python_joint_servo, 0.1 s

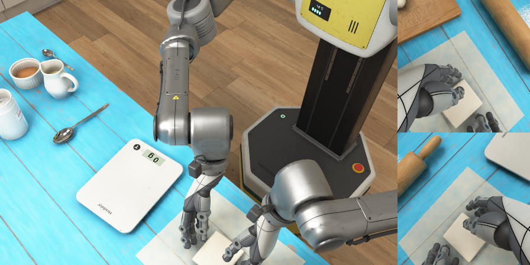R joints 83 12 -61 44 -105 67 -55, 752 187 85, 9 81 -58, 37 -57 -73, 35, tips 26 89 116, 34 135 121, 6 145 128, -22 136 123. L joints 63 53 -51 74 -101 71 -58, 755 187 86, 27 -77 -57, -22 -63 74, 36, tips 26 -88 116, 34 -135 121, 6 -145 128, -22 -137 122. Torso joints 617. Camera 1021 406 862, -43 -45 -79, -72 70 -1
right.servo_j([1.448, 0.207, -1.065, 0.776, -1.833, 1.174, -0.965])
right.gripper.move(0.035)
right.move_thumb(0.026, 0.089, 0.116)
right.move_index(0.034, 0.135, 0.121)
right.move_middle(0.006, 0.145, 0.128)
right.move_ring(-0.022, 0.136, 0.123)
left.servo_j([1.101, 0.925, -0.888, 1.298, -1.759, 1.233, -1.016])
left.gripper.move(0.036)
left.move_thumb(0.026, -0.088, 0.116)
left.move_index(0.034, -0.135, 0.121)
left.move_middle(0.006, -0.145, 0.128)
left.move_ring(-0.022, -0.137, 0.122)
torso.move(0.617)

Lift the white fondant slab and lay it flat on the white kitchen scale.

right.servo_j([1.444, 0.204, -1.066, 0.771, -1.834, 1.169, -0.968])
right.gripper.move(0.036)
right.move_thumb(0.026, 0.088, 0.117)
right.move_index(0.034, 0.136, 0.121)
right.move_middle(0.006, 0.145, 0.129)
right.move_ring(-0.022, 0.137, 0.123)
left.servo_j([1.097, 0.923, -0.890, 1.298, -1.761, 1.228, -1.015])
left.move_thumb(0.027, -0.088, 0.116)
left.move_ring(-0.022, -0.136, 0.123)
